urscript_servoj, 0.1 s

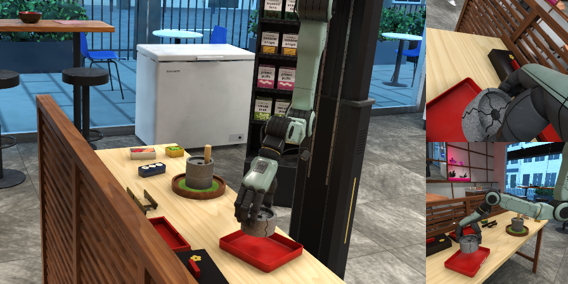R joints -29 -1 108 -7 -71 10, 515 235 113, 0 -1 -100, 95 32 -1, 92, tips 20 1 149, 27 113 150, 4 112 150, -16 108 145. Torso joints 751. Camera 1600 1214 805, -64 -70 -31, -75 65 7
servoj([-0.5032, -0.0094, 1.8813, -0.1183, -1.2422, 0.1794])
rq_move(51)
set_thumb([0.020, 0.001, 0.149])
set_index([0.027, 0.113, 0.150])
set_middle([0.004, 0.112, 0.150])
set_ring([-0.016, 0.108, 0.145])
set_torso([0.751])

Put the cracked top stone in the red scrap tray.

servoj([-0.5255, -0.0121, 1.8339, -0.1174, -1.1833, 0.1952])
rq_move(83)
set_thumb([0.021, 0.033, 0.148])
set_index([0.026, 0.093, 0.151])
set_middle([0.005, 0.100, 0.150])
